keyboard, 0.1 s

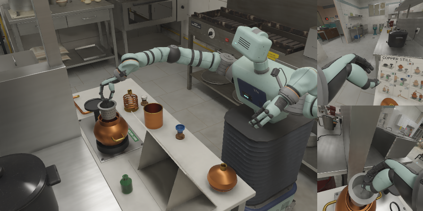R -263 661 1095, -13 89 -44, -96 0 27, 11, tips 13 24 104, 19 48 106, 4 48 105. L 295 547 750, -58 76 28, 43 0 90, 27, tips 12 -20 104, 17 -59 105, 3 -60 105. Base. Camera 927, -2 54 84, 100 3 0

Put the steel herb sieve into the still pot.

R> f4 x11
